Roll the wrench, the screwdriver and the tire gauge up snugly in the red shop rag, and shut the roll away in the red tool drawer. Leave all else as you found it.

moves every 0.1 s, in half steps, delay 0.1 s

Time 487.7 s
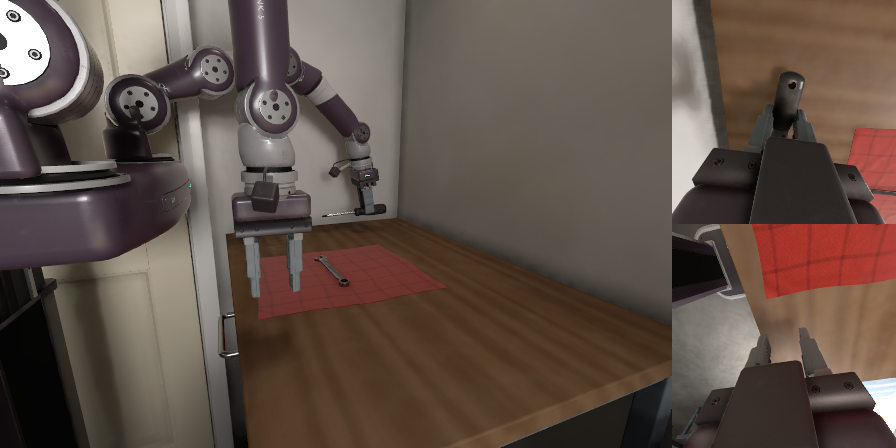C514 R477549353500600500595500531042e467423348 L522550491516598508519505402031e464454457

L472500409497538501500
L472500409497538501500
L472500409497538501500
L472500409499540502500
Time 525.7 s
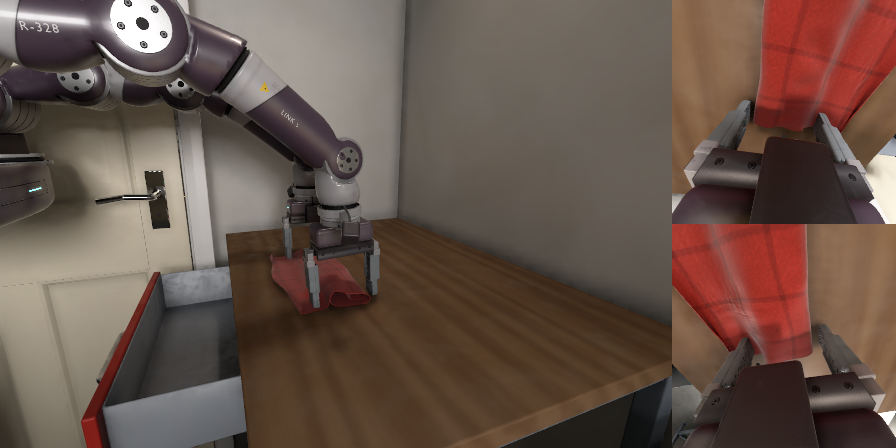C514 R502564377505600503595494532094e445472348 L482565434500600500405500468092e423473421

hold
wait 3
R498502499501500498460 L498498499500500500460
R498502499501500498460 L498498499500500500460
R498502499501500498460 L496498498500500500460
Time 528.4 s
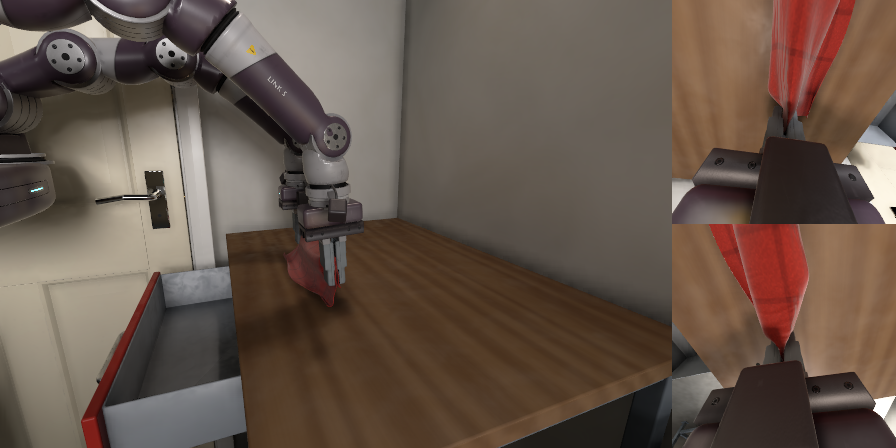C514 R496555375506600503595493532007e441457347 L476555432501600500405501468008e420458419

R404498465497498505500 L401498466
R402502464 L401500466
R402502464497500505500 L401502466499498502500
R402500464497500505500 L401500466
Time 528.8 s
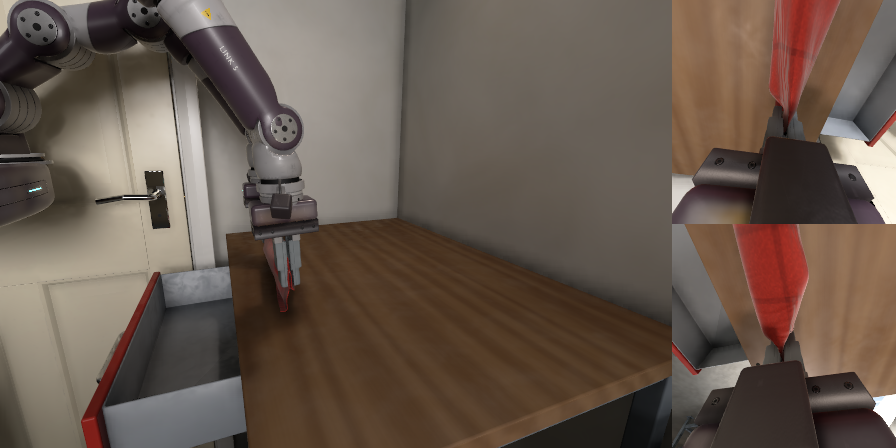C514 R477554369504600502594495533007e435443346 L457554426501600500405500467008e413443416

R402500464497498505500 L401500466
R404504465 L403502467
R411518469498498504500 L408516469500498500500
R423536472496500505500 L418532472
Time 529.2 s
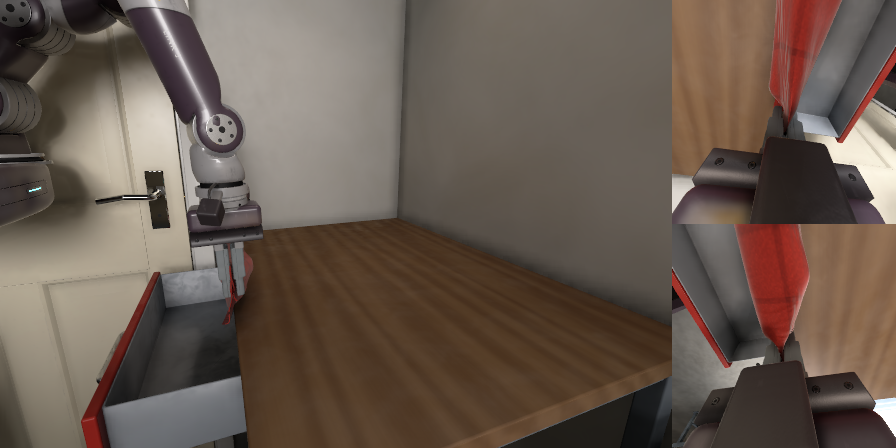C514 R457554362502600501594498534007e428435345 L437555419500600500406500467008e405435413

R450562480e520536523 L445558480e498508495
R474580490499500502500e521528517 L471578491e540560504
R486588493e535572524 L487590496e534540507
R486586493e524546516 L487588496e548578505
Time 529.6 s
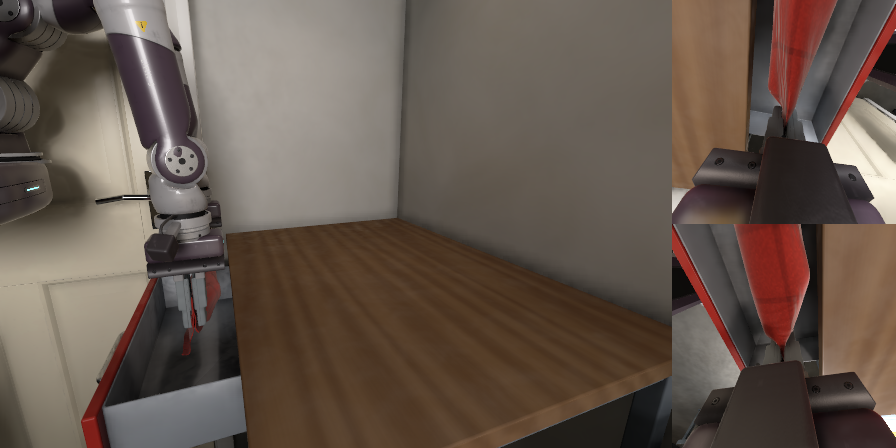C514 R446566358500600500594500534007e430442348 L425566414500600500406500466008e408441412

R474570490e521564517 L473574492e539566503
R463558485e513554515 L460560486500500500500e531556499
R458550482 L457548484e520550496
R461544484 L460546486e518548500
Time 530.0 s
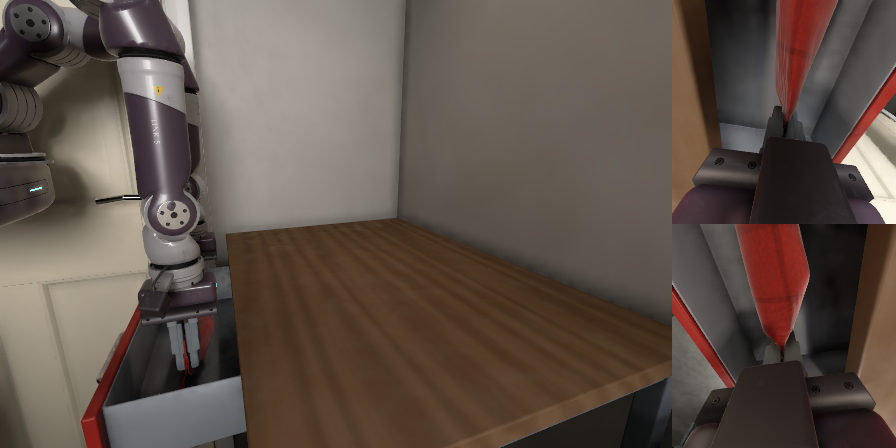C514 R441582356500600500594500534007e434455352 L420582413500600500406500466008e415454412

R476540491 L473542492
R491532496 L490534497
R498518499 L498518499
R499506497500500500540 L498506499500500500540
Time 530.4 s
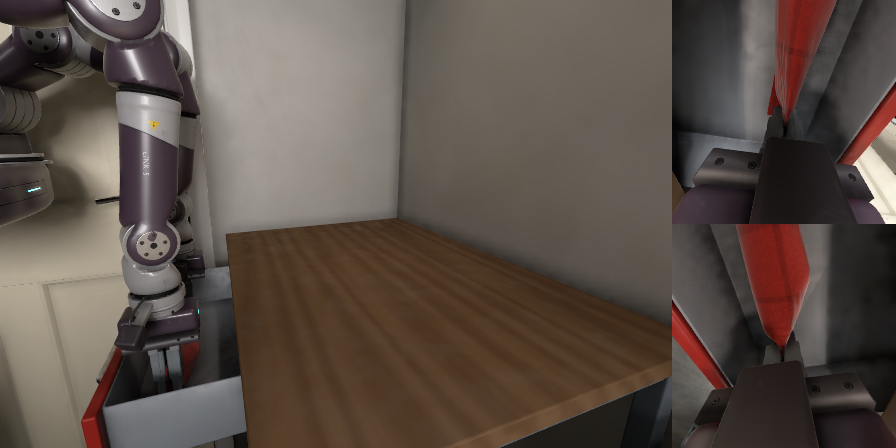C514 R436590354500600500594500534007e435463354 L415590411500600500406500466008e418463412

R499500497500500500540 L498500499501500498540
R500500500500500500528 L498500499501500498538
L500498500500500500500
R500496500 L500496500
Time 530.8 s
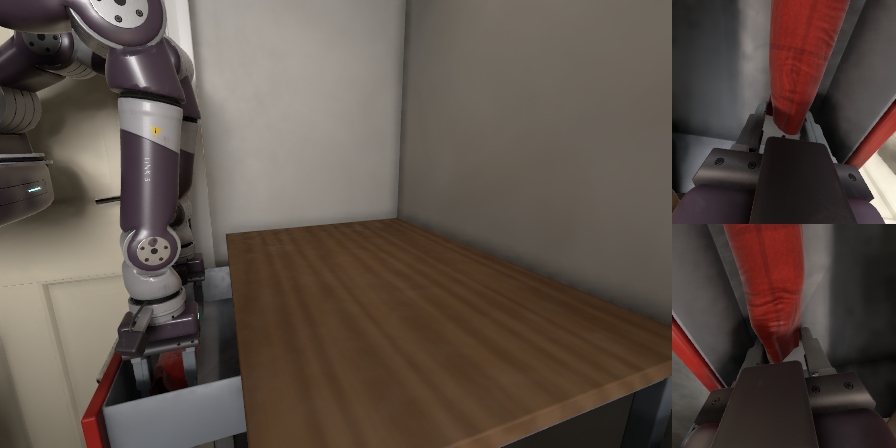C514 R436591354500600500594500534050e435464354 L415591411500600500406500466050e419464412

R498478499 L500478500
R498458499 L498458499
R498438499 L498438499
R498426499 L498428499
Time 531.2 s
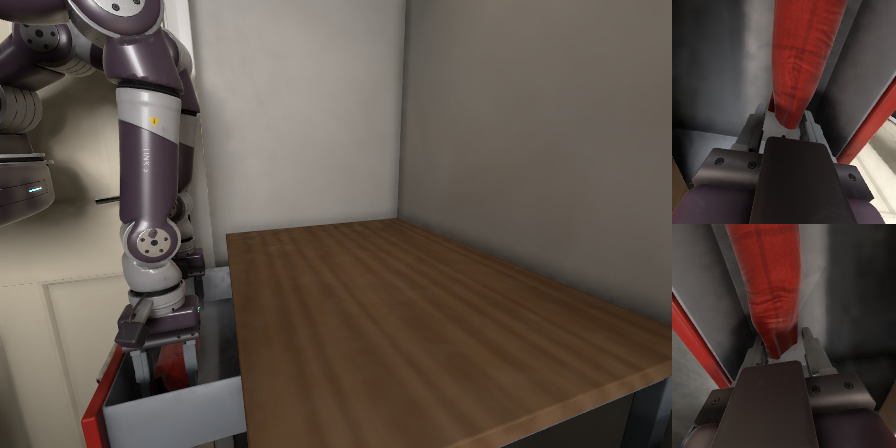C514 R436587354500600500594500534050e434460354 L415587411500600500406500466050e417460412

R498416499 L498416499
R500414500 L498412499
R498426499 L498424499
R498444499 L498446499
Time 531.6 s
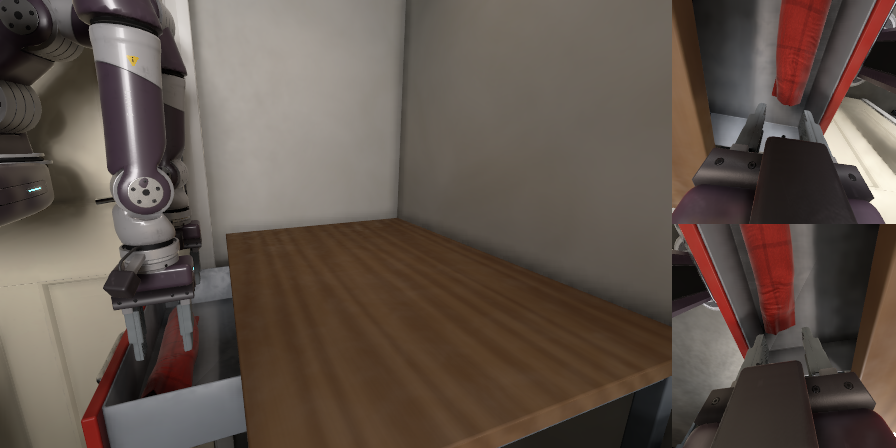C514 R436570354500600500594500534050e429444350 L415571411500600500406500466050e411444411

R498470499 L498470499
hold
hold
hold
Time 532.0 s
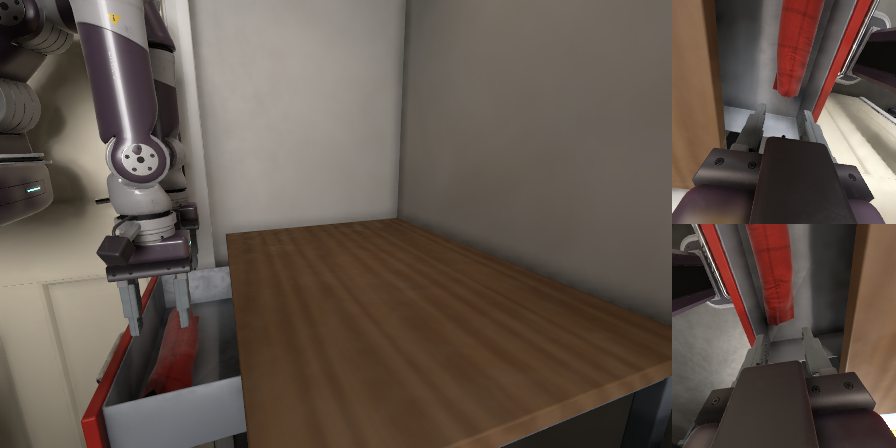C514 R436563354500600500594500534050e426437348 L415563411500600500406500466050e407437410

hold
L498498499
R485500504500500500472 L491496496500500500540
R461502517497500501500 L475490488500500500540
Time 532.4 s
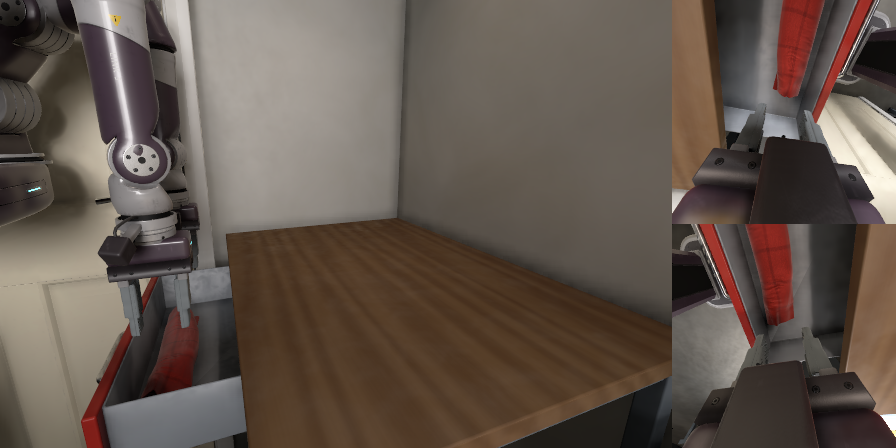C514 R436563354500600500594500534050e426437348 L415563411500600500406500466050e407437410

R433504530495500502500e452504539 L458482480500500500530e495492493
R410506539492500503500 L441478474
R398506542490500502500 L440478473
R393508542490500502500 L450482479
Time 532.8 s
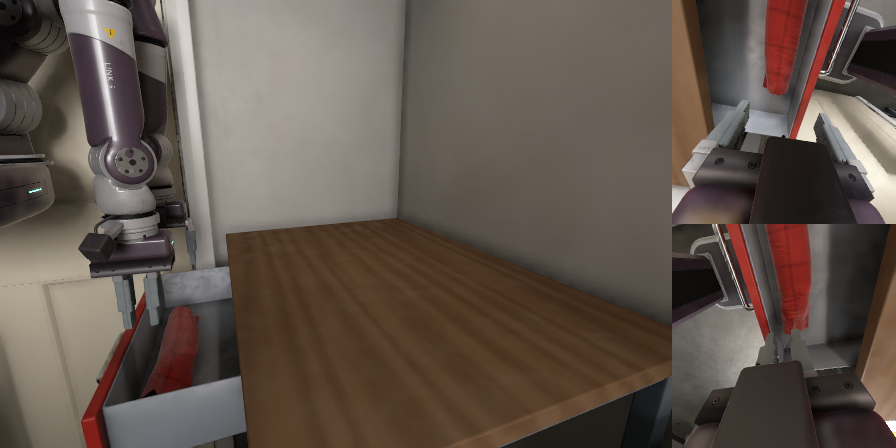C514 R424564360498600497594503534022e417438355 L408561407500600500406500466094e405433408

R398520533494500504500 L469488485
R405538517496500505500
R417556498e462552575 Le490498497
R435570482499500502500
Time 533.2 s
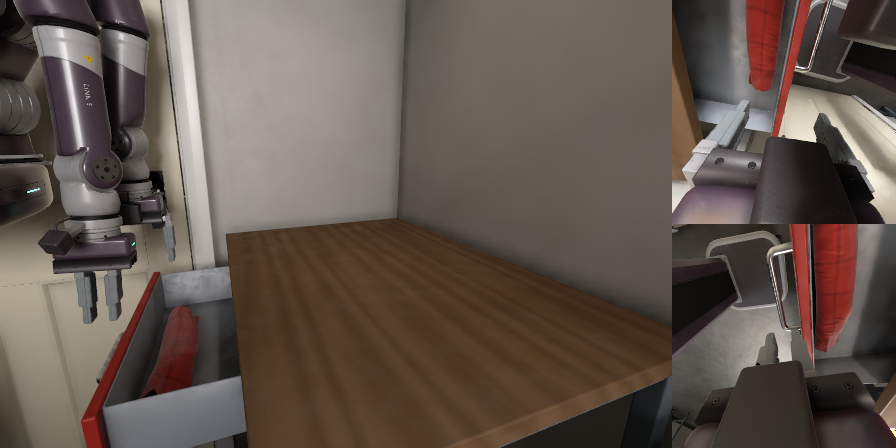C514 R403568368497600491594506534022e402442367 L400558404500600500406500466094e403431405

R457578475
R475580479
R496570489
R521546501503500499500
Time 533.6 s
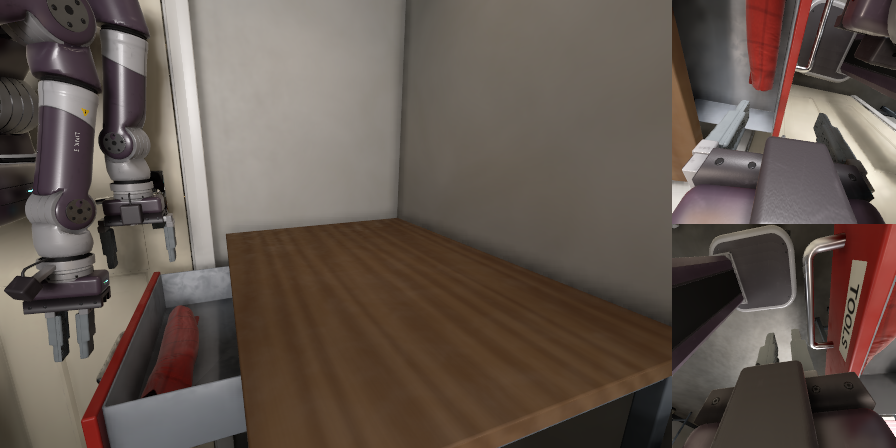C514 R393584365496599490594507534022e397458378 L401558404500600500406500466094e402431405

R541524511506500496500
R559510521512500493500
R573506528519500489500
R592508535526500483500
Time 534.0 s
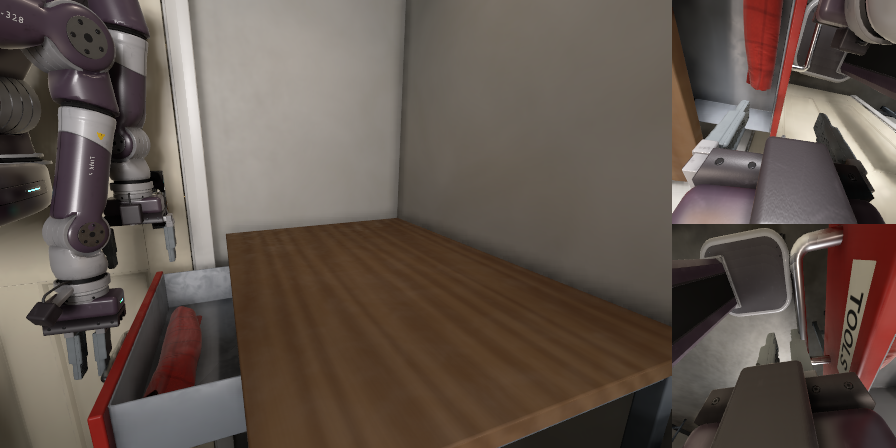C514 R400591366498600494594504534020e404464377 L400558404500600500406500466094e402431405

R603508540530498479500
R608508543530498474500
R608508543526498473500
R602506542525498472500
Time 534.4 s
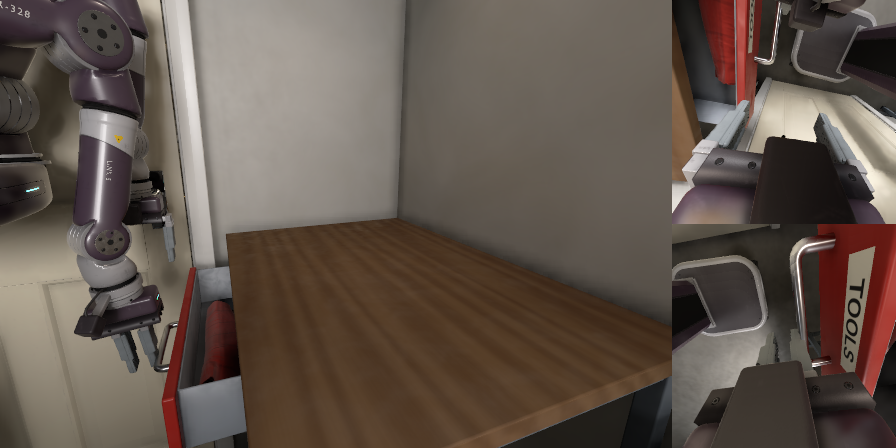C514 R418592373510599513593486534021e415466371 L400558404500600500406500466094e402431405

R585504536520496476500
R562502527514498485500
R544500519507498490500
R532498516503500493500
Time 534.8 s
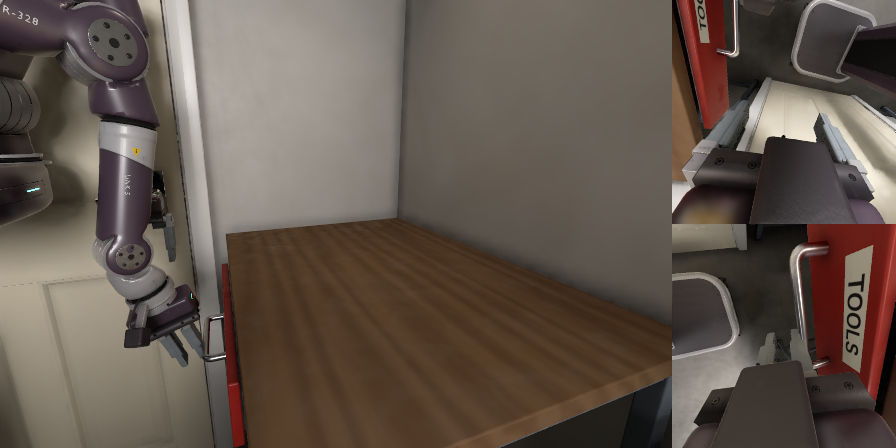C514 R435593379524593526589468532021e422470367 L401558404500600500406500466094e402431405

R529498514
R527498513502500496500
R523496511
R515496510
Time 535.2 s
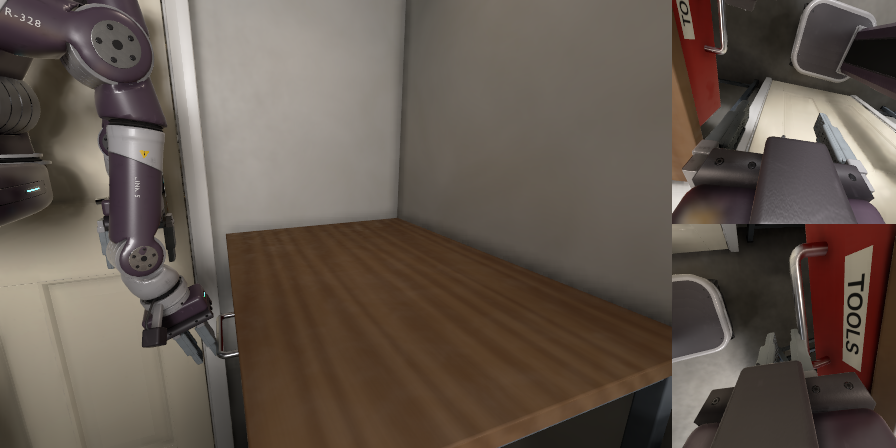C514 R440594381527593527588465532021e424471366 L400558404500600500406500466094e402431405

hold
hold
hold
hold
hold
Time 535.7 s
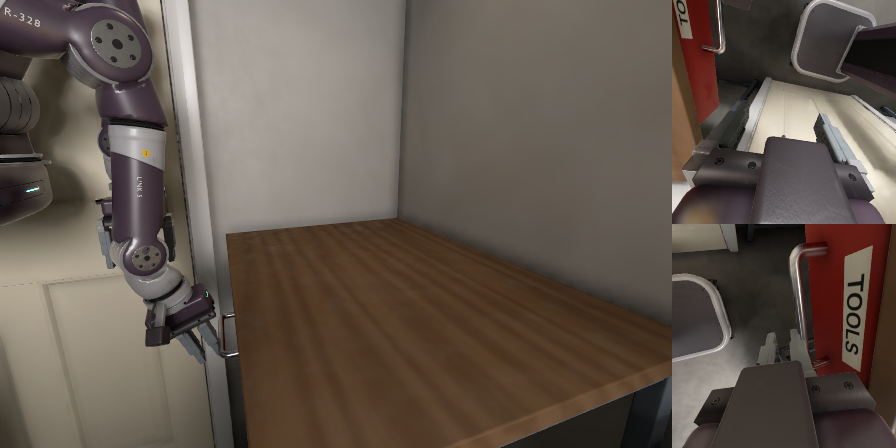C514 R440594381527593527588465532020e424471366 L400558404500600500406500466094e402431405

L503500499
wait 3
R487490498500500500500
R461482488497500505500
R434474471493500510500
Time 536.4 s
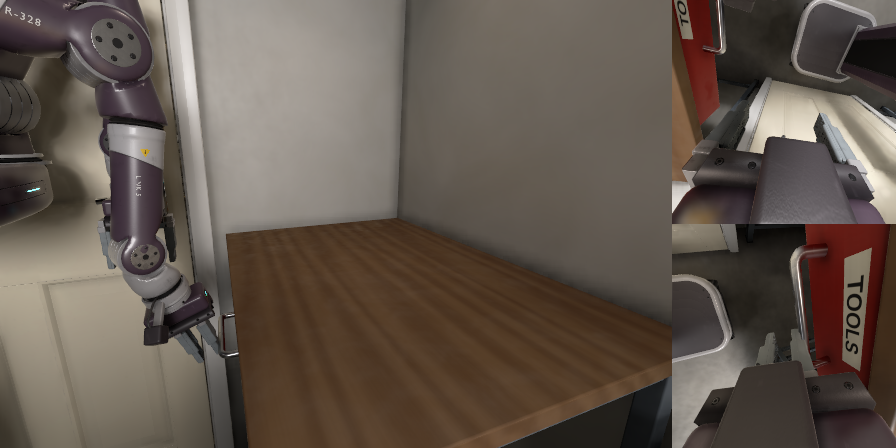C514 R439593381526593526588466532022e424470366 L401558404500600500406500466094e402431405

R425466462491500514540
R436448447488502516540
R457430437483502516540
R474420430483502516536
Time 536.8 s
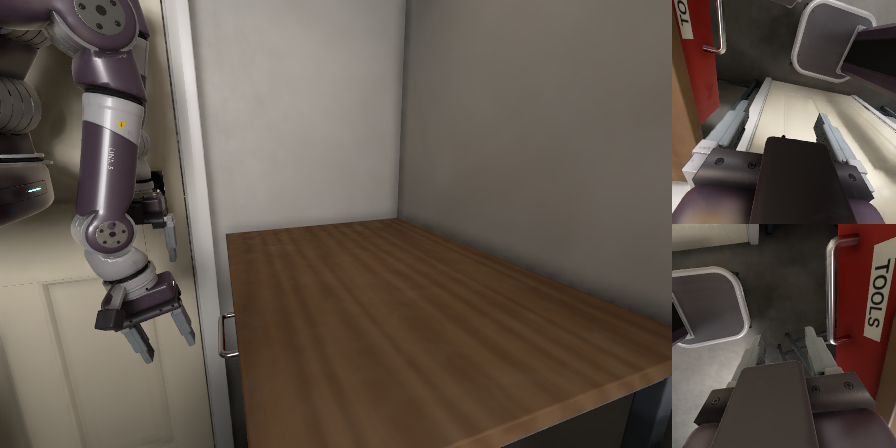C514 R426584372517597519592477533067e419461366 L401558404500600500406500466094e402431405

R481416429483502516500
R482414427481502516500
R481416429481500516500
R482430440484500515500
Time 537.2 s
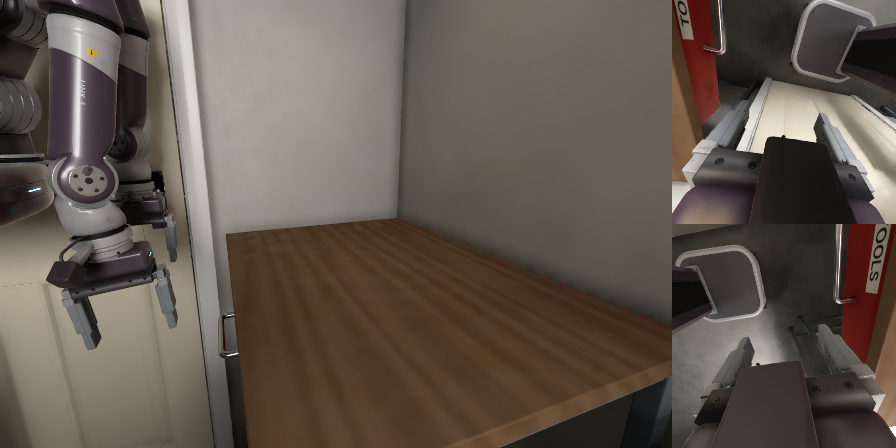C514 R422567358507600507594491534094e419442356 L401558404500600500406500466094e402431405

R486448456488500512500
R492470476
hold
hold
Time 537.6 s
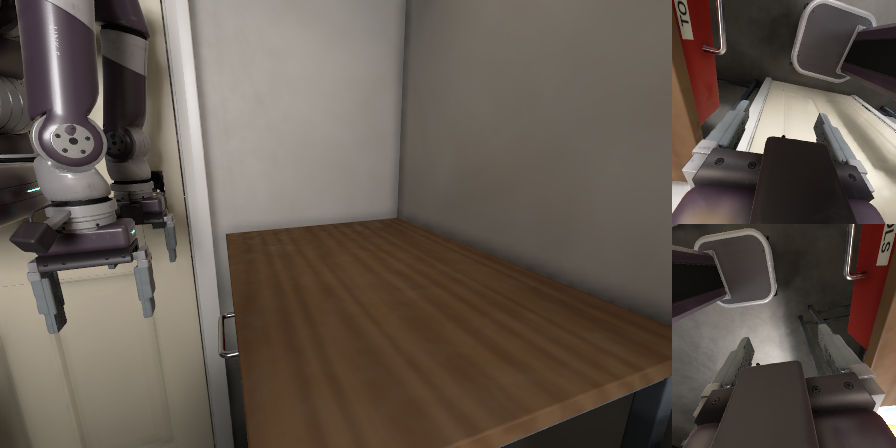C514 R420558350500600501594500535094e417431348 L401558404500600500406500466094e402431405

R500498500
hold
hold
hold
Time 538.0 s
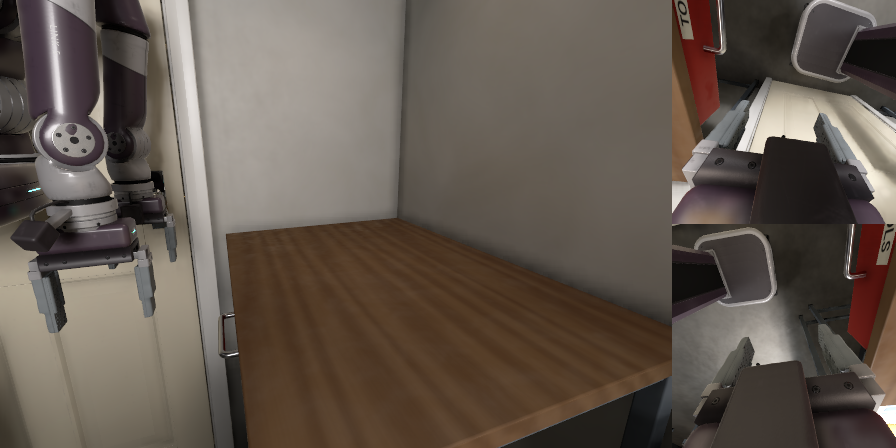C514 R420557350500600501594500534094e417431347 L401558404500600500406500466094e402431405

hold
hold
hold
hold
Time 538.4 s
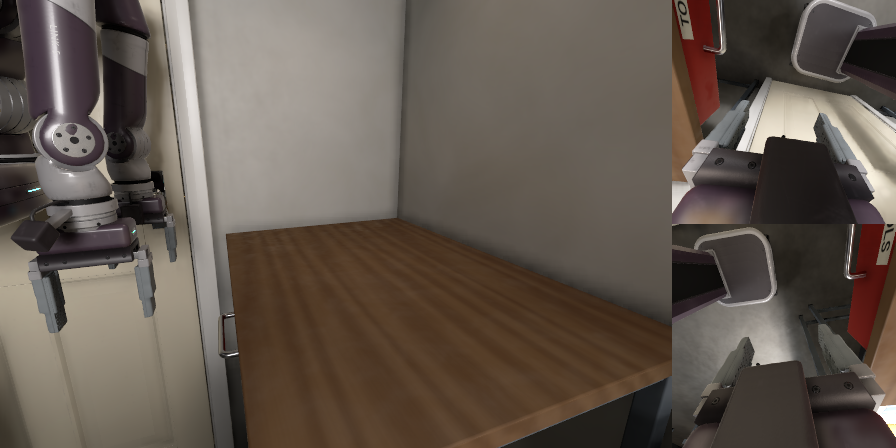C514 R420558350500600501594500535094e417431347 L401558404500600500406500466094e402431405

hold
hold
hold
hold
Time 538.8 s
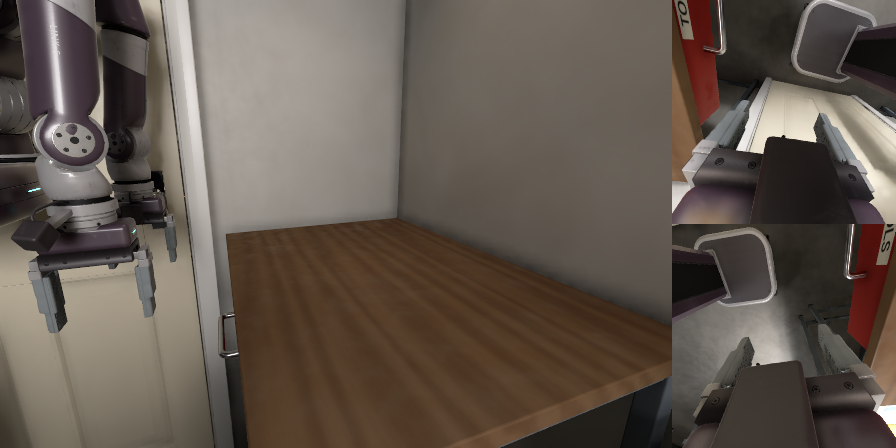C514 R420558350500600501594500534094e417431347 L401558404500600500406500466094e402431405

done
